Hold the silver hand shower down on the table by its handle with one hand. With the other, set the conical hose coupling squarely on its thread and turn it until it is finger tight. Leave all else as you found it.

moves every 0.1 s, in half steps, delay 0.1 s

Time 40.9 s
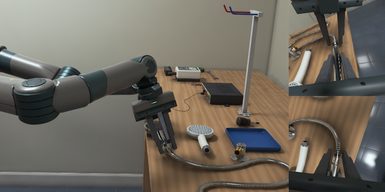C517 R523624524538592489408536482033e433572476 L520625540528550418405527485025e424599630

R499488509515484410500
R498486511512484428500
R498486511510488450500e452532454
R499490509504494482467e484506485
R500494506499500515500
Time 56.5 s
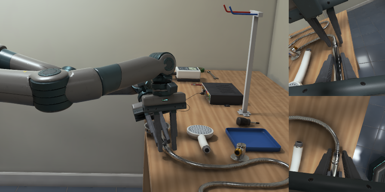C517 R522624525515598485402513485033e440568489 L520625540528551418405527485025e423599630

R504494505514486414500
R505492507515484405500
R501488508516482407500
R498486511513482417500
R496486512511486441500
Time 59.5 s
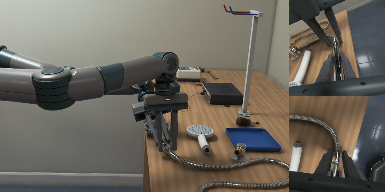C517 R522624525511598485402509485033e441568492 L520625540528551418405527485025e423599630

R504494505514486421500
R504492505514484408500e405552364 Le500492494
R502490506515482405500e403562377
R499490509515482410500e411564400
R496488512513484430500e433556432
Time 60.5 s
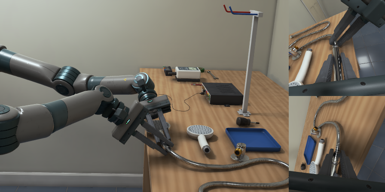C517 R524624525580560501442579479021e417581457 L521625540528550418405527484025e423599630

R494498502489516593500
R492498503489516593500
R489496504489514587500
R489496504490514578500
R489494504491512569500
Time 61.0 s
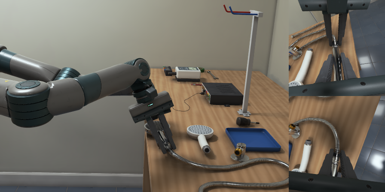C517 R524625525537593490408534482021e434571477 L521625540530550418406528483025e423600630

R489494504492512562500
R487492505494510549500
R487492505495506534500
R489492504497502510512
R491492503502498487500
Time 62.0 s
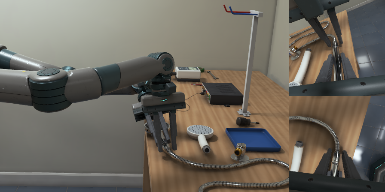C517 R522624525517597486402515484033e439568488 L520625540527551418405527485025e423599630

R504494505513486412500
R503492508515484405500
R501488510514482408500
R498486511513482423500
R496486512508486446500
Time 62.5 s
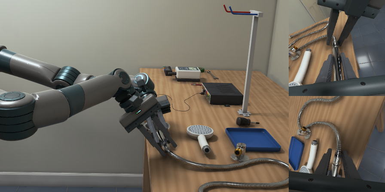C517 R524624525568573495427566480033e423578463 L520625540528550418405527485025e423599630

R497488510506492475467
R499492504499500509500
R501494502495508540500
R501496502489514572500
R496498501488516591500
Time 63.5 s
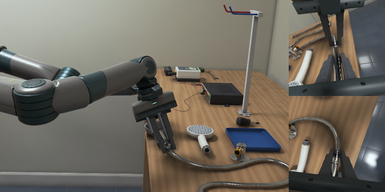C517 R523625525530595489406527482021e436571481 L521625540529550419406528483025e423600630

R487494505494510553500
R487492505494508538500
R489492504498504518512
R491494503500500494500
R494494502503496471500
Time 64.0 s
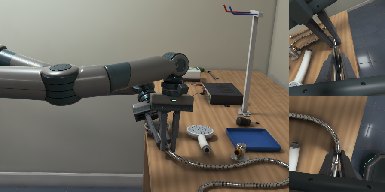C517 R522625525496599484401494487032e446567505 L520625540528550418405527485025e423599630

R496496499505494456500
R498498501509492442500
R501496504511490435500
R502494506512488428500
R504492505514486414500
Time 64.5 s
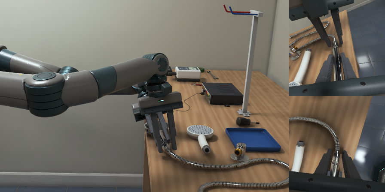C517 R522625525524596486404521484033e438570484 L520625540528551418405527485025e423599630

R504492505515482405500
R501490508515482405500
R498488511515482416500e417560411
R496486512510486439500
R497488510507490466467
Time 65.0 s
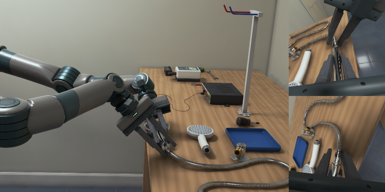C517 R524624525573568497433572480033e421580461 L520625540528551418405527485025e423599630

R500492506502498499500
R502490506496504529500
R501496502491512563500
R498498501489516587500
R494498502489516595500e601430628 Le502482487
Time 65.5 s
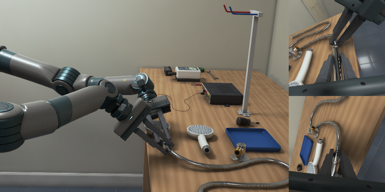C517 R524624525574567499434572479021e420580460 L521625540529549418405528483025e423600631

R491496503489516593500
R489496504490514584500
R487494505491514575500
R487494505492512567500
R487494505492510556500
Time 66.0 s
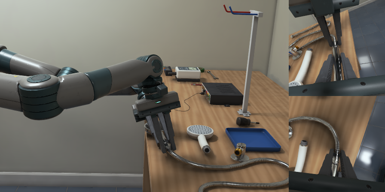C517 R523625525522597487403520483021e438569485 L521625540529550419405528483025e423600630

R487492505494508543500
R489492506497506527500
hold
hold
R493492505
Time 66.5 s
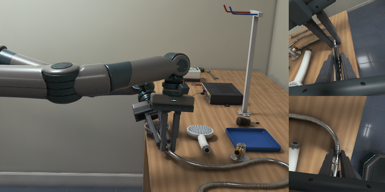C517 R522625525495598483401492488021e446566506 L520625540528550418405527485025e423599630

hold
hold
R497494503502498487512
R497494503505494473500
R496496499506492457500
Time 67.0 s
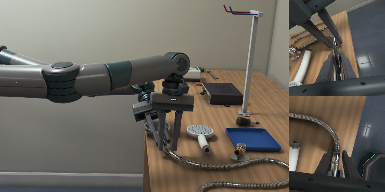C517 R522624526497599483401495488033e446566506 L520625540527550418405527485025e423599630

R496500499508490446500
R499498503511490437500
R501496504511488430500
R504494505514486419500
R504492505516484407500
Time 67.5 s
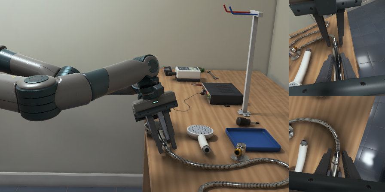C517 R523624525535593488407533482033e436569481 L520625540527550418405527485025e423599630

R503492508515484405500
R499488509515484412500
R498486511512486432500e437552436
R498486511508488457467e461530463
R498490507502496489500e494502494
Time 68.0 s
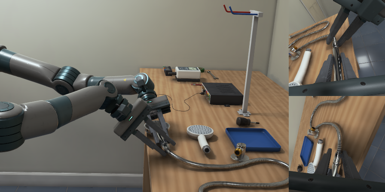C517 R524624525579561500440578480033e419581459 L520625540528551418405527485025e423599630

R499494504497502522500
R501494502492508554500
R499498503488514581500
R494498502489516593500
R491498503489516593500
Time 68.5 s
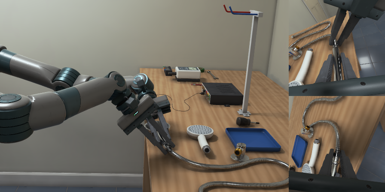C517 R524624525563578495423561479021e423577463 L521625540530549418406528483025e423601631

R489496504490516586500
R489496504491514577500
R489494504493514568500
R489494504492512560500
R487492505493510547500
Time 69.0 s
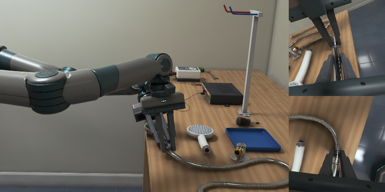C517 R523625525512598486402510484021e440568489 L521625540529550418405528484025e423600630

R487492505496508531513
R489492504498504507500
R492494503503498484500
R494496502504494464500
R498498501508492450500
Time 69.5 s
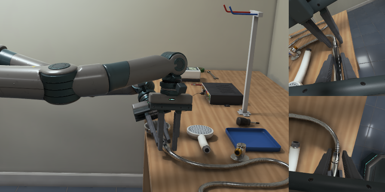C517 R522624525500599484401498487034e445566502 L520625540527550418405527485025e423599630

R499496504508490440500
R501496504510490433500
R502494506512488421500
R504494505515484410500
R503492508516482403500
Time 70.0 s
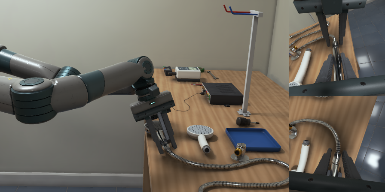C517 R523624525542590490410540482034e434570477 L520625540527550418405527485025e423599630

R501488508515482410500
R498486511514484425500
R498486511510488450500
R499490509505494477466
R499494504498500513500
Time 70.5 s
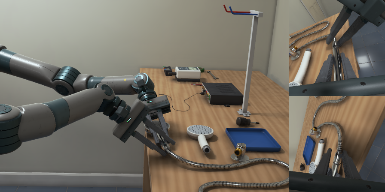C517 R524623526581558501443580480034e418582458 L520625540528550418405527485025e423599630

R501494504495508544500
R501496502490512574500
R496498501488516591500
R492498503487516594500
R489496504489514589500
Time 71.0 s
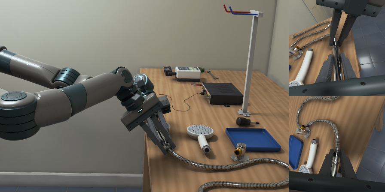C517 R524624525555583494418553480021e426576466 L521625540530549418406528482025e423601631

R489496504490514580500
R487494505491512571500
R489494504491512563500
R487492505493510551500
R487492505496506536500
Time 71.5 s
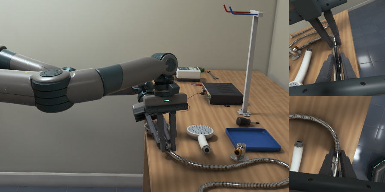C517 R523625525506599485401504485021e442568493 L521625540529550418405528484025e423600630

R489492504497504516512
R491492503501498491500
R494494502504496471500
R496498501507492453500
R498498501509492442500
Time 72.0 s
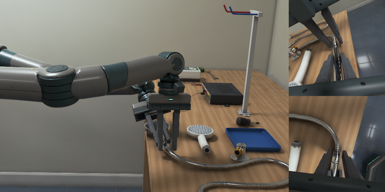C517 R522624525504599484401502486033e444567500 L520625540527550418405527485025e423599630

R501496504510490433500
R502494506512488426500
R504494505514484414500
R504492505515482405500
R501490508516482407500e407564389
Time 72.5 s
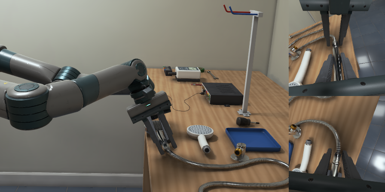C517 R523625525550586491414548481033e431573474 L520625540527550418405527485025e423599630

R498486511514484419500e420556414
R496486512511486441500
R497490510506492468467
R500492506501498502500
R501494504495506534500
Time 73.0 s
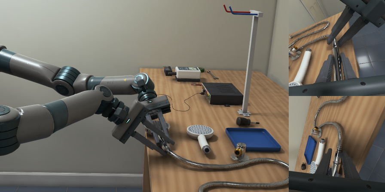C517 R523624526582558502444580479022e417582457 L520625540528550418405527484025e423599630

R501494502491512565500
R496498501488514585500 L490500501
R494498502489516593500
R491498503490514591500
R489496504490514584500
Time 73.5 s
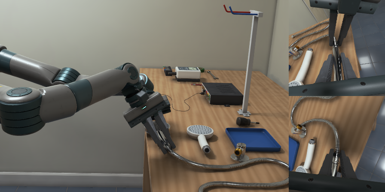C517 R524624525548587492414546480021e428575469 L521625540530549418406528482025e423601630

R489496504491512575500
R487494505490512567500
R487494505492510554500
R487492505494508543500
R489492504497506527500
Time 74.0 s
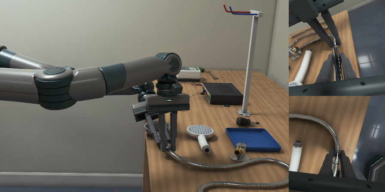C517 R523625525503599485401501486020e443568497 L520625540528550418405528484025e423600630

hold
hold
hold
hold
hold
R497496503502498487513
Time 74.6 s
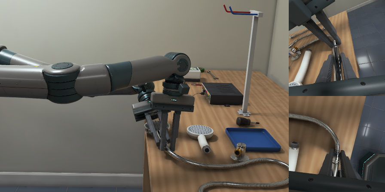C517 R522625525494598483401492488020e446566506 L520625540527550418405527485025e423599630

R496496501504494471500
R496496499505492456500e460510381
R497498499510490444500
R499498503511490435500
R501496504512488426500
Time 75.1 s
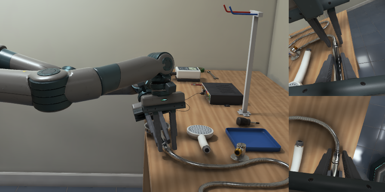C517 R522624525517597486402515484033e441567491 L520625540528551418405527485025e423599630

R502494506514486414500
R504492505514484404500e403552365 Le502490493
R501490508515482405500e405556381
R500488511514482414500e419556410
R496488514512484438500e443544442
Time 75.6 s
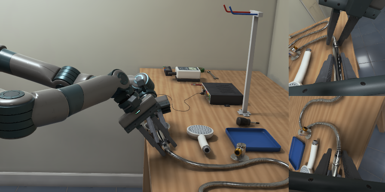C517 R524624525569572495429567480033e424575465 L520625540527551418405527485025e423599630

R498490511508490463467
R498492507501496497500
R502490506497504527500
R501494502492510560500
R496496501490514584500
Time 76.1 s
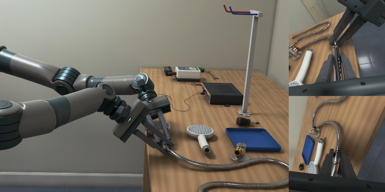C517 R524624526577564500438575479021e418579458 L521625540529549418405528483025e423600631

R494496502489516595500
R491496503488516591500
R489496504490514584500
R487494505491514575500
R487494505492512567500
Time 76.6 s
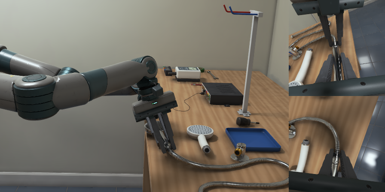C517 R523625525529595488405526482021e435569479 L521625540529550418405528483025e423600630

R487492505491512558500
R487492507495508544500
R487492505497506527512
R489492504499502503500
R492494503503498480500
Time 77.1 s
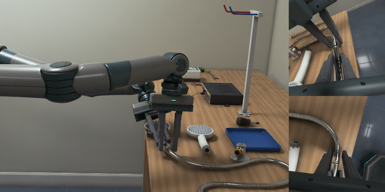C517 R522625526496599484401494487033e445565504 L520625540528550418405527485025e423599630

R496496501506494462500
R500496500508492446500
R501496502509490435500
R501494504511488428500
R502494506513486417500
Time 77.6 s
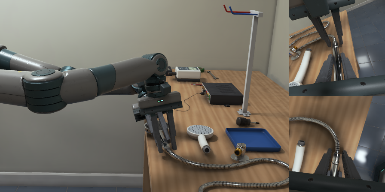C517 R522625525525596487404523484033e438567486 L520625540528550418405527485025e423599630

R505492507515484405500
R503490508515482405500e406556379
R500488511515482412500e414556401
R496488514512484432500
R496490512508488457467
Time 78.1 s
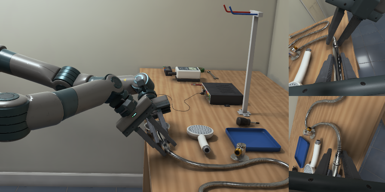C517 R524624525575566498435573480033e422576462 L520625540528551418405527485025e424599630

R497492510503496490500
R500490506497502522500
R501492504492510556500
R499496503488514581500
R494498502489516593500
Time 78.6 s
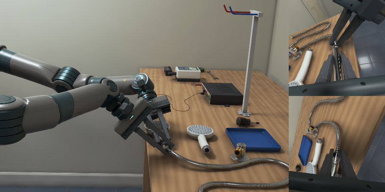C517 R524624526572569498432570479021e420577460 L521625540529549418405528483025e423600631

R491498503489514593500
R489496504490514586500
R489494504491514577500
R487494507491514569500
R487492507492512560500
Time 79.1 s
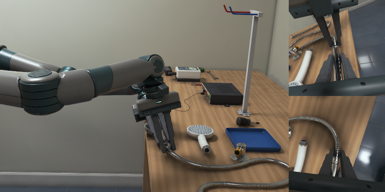C517 R523625525521597487403518483021e437567483 L521625540529550418405528484025e423599630

R487492507493510547500
R487492505496506531512
R489492504498502507500
R492492503503498484500
R494494502504496464500
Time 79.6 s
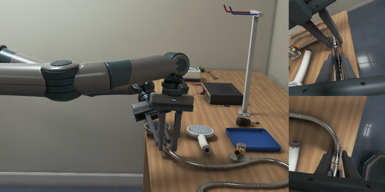C517 R522625526496599484401494487033e445564504 L520625540528550418405527485025e423599630

R498496501507492449500
R499496503509490437500
R501496504511488430500
R502494506514486419500
R505494507514484408500
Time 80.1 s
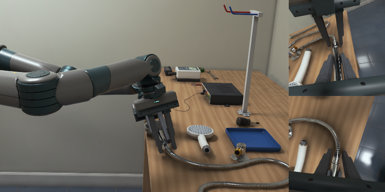C517 R523624525533594488406531482033e436567482 L520625540528550418405527485025e423599630

R503492508514482404500e404554375
R500488511515482410500e416554401
R496486512512484428500
R496488512510488452500
R499492509504494482467
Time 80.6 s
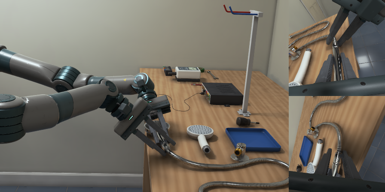C517 R524624526579561500440577479033e420576460 L520625540528551418405527485025e423599630

R500494506499502515500
R501496502493508547500
R500496500490514578500
R496498501489516593500
R492498501489516595500
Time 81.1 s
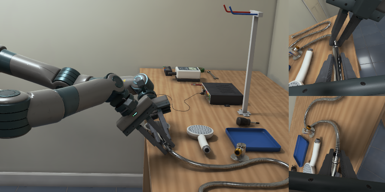C517 R524624526565576496425563479021e422574462 L521625540530549418406528482025e423600631

R489496504489514589500
R489494504490514580500
R487494505489512572500
R487494505492510562500
R487492505493508547500
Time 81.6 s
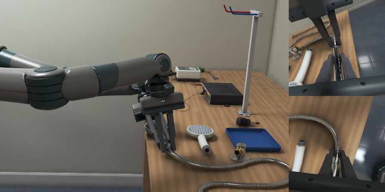C517 R523625525513598486402511484021e439565488 L521625540529550418405528483025e423600630

R487492505495506534500
hold
hold
hold
R494494502501500502500
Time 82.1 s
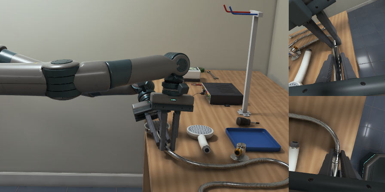C517 R522625526495598483401493488021e446564505 L520625540527550418405527485025e423600630

hold
hold
hold
R496496501502498487512
R496498501505494473500
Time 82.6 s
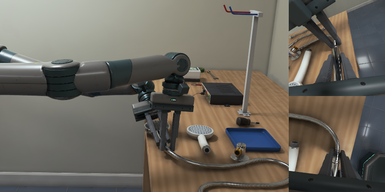C517 R522625526494598483401492488021e446564506 L520625540527550418405527485025e423599630

R498498501507492455500
R500500500510490444500
R501498504511490435500
R504496505512488426500
R504494505514486414500
